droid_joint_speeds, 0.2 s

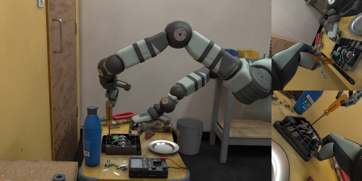R joints 88 -19 61 61 18 21 -59, 523 265 31, 22 22 -95, 64 70 31, 7, tips 13 25 104, 13 51 106, 6 38 53, -9 36 46. L joints 135 28 -30 73 -60 -37 -60, 542 388 194, 17 4 -98, -46 89 -5, 16, tips 13 -25 104, 20 -51 105, 6 -56 105, -9 -36 47. Torso joints 549. Camera -260 1230 566, 61 -75 -26, -77 -63 3

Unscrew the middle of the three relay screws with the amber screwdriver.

[0.00, 0.00, 0.00, -0.01, 0.00, -0.01, 0.00, 1.00, 0.000, 0.000, 0.000, 0.000, 0.000, 0.000, 0.000, 0.000, 0.000, 0.000, 0.000, 0.000, 0.00, 0.00, 0.01, -0.02, 0.00, -0.02, 0.02, 0.98, 0.000, 0.000, 0.000, 0.000, 0.000, 0.000, 0.000, 0.000, 0.000, 0.000, 0.000, 0.000, 0.000]
